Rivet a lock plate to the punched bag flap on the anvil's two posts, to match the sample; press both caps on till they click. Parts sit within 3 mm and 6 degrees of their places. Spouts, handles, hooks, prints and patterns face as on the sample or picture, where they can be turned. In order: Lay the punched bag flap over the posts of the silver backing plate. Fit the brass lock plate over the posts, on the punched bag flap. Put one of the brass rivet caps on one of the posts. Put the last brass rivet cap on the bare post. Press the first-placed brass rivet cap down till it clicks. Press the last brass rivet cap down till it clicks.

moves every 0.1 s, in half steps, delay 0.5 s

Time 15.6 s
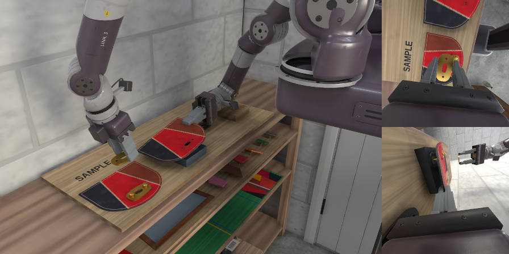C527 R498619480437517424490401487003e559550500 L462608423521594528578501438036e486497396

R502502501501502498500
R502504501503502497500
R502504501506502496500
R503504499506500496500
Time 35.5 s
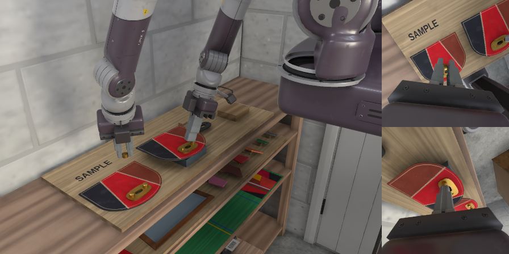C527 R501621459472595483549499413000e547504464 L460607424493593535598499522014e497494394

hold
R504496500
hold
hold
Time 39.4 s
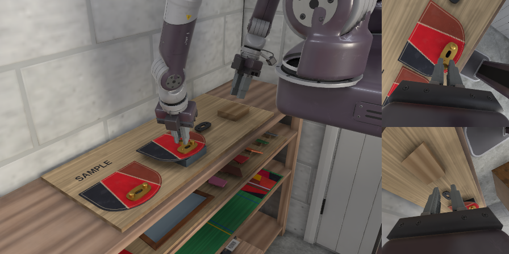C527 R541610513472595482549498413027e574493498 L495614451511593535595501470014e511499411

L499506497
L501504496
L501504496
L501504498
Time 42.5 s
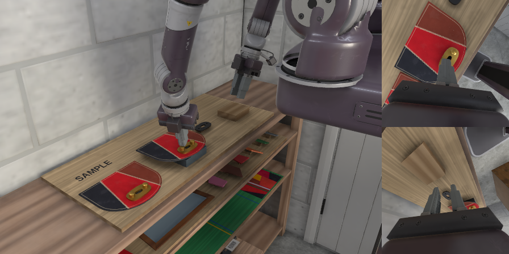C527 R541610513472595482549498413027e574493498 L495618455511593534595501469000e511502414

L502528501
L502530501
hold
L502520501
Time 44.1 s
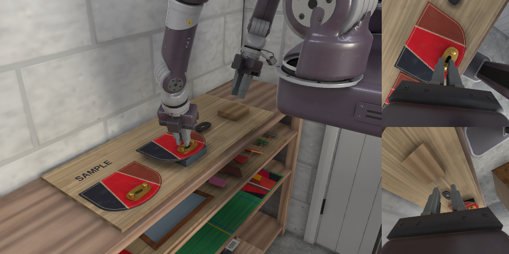C527 R541610513472595482549498413027e574493498 L495617454511593534595501469027e511502414

L507440445
L505456459499500497500
L502472473
L501488485
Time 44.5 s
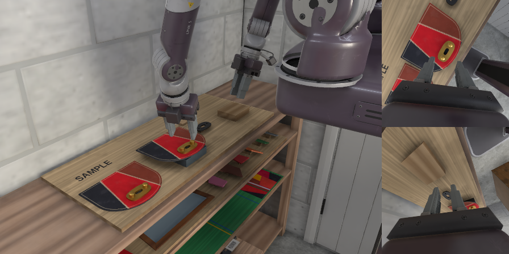C527 R541610513472594482549498413027e574493498 L496607447510593535595501469050e513493410

L502496494
hold
hold
hold
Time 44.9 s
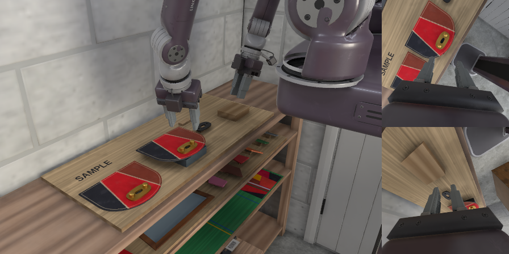C527 R541610513472594482549498413027e574493498 L497595437510593535595501469050e516481401

hold
hold
hold
hold
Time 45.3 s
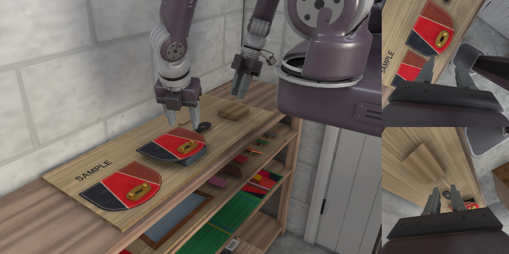C527 R541610513472595482549498413027e574493498 L497594436511593534595500469050e516479400

hold
hold
hold
hold
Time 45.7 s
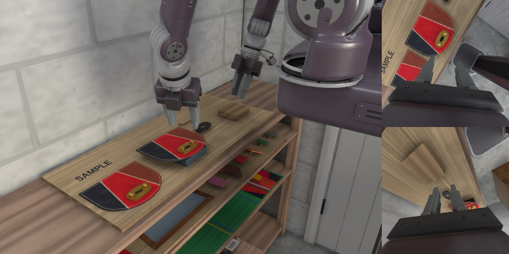C527 R541610513472595482549498413027e574493498 L497594436511593534595500469050e516479400

hold
hold
hold
hold
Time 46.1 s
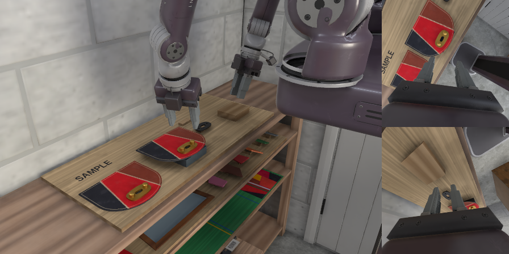C527 R541610513472595482549498413027e574493498 L497594436511593534595500469050e516479400

done
